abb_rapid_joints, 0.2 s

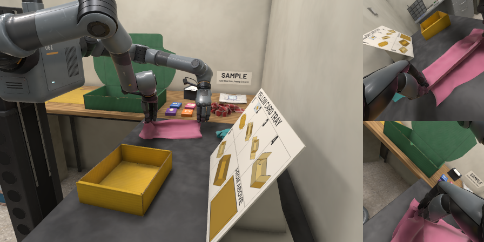R joints 107 21 -113 110 83 -11 16, 372 188 60, 0 0 -100, -14 99 0, 0, tips 16 37 124, 24 50 124, 6 52 125, -13 47 121. L joints 51 62 -53 83 110 -64 -62, 603 242 55, 0 0 -100, -15 99 0, 0, tips 14 -41 124, 24 -52 126, 6 -50 124, -13 -47 121. Torso joints 634. Base. Camera 680 -813 444, -14 92 -35, 99 16 1
T_ROB_R: MoveAbsJ [107.5,21.4,-113.2,110.0,83.5,-10.7,15.8], vmax, fine, tool0;
T_ROB_R: g_MoveTo 0.0;
T_ROB_R: Set_thumb [15.9,37.3,123.7];
T_ROB_R: Set_index [23.7,49.5,124.4];
T_ROB_R: Set_middle [5.6,52.1,124.9];
T_ROB_R: Set_ring [-12.6,47.2,120.8];
T_ROB_L: MoveAbsJ [50.7,61.8,-52.9,82.9,110.0,-64.5,-61.7], vmax, fine, tool0;
T_ROB_L: g_MoveTo 0.0;
T_ROB_L: Set_thumb [14.3,-40.7,123.7];
T_ROB_L: Set_index [23.9,-52.4,125.5];
T_ROB_L: Set_middle [5.6,-50.3,124.0];
T_ROB_L: Set_ring [-12.6,-47.3,120.6];
Set_torso [633.6];
Set_base [0.0,0.0,0.0];

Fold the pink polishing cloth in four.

T_ROB_R: MoveAbsJ [107.3,21.1,-113.0,109.7,83.4,-10.7,15.9], vmax, fine, tool0;
T_ROB_R: Set_thumb [18.5,56.2,116.1];
T_ROB_R: Set_index [22.7,40.3,120.3];
T_ROB_R: Set_middle [5.6,46.2,122.1];
T_ROB_R: Set_ring [-12.2,47.2,120.9];
T_ROB_L: MoveAbsJ [50.6,62.0,-52.7,82.6,110.2,-64.8,-62.2], vmax, fine, tool0;
T_ROB_L: Set_thumb [17.7,-55.0,118.7];
T_ROB_L: Set_index [23.0,-41.7,121.6];
T_ROB_L: Set_middle [5.6,-47.9,122.8];
T_ROB_L: Set_ring [-12.1,-47.2,120.4];
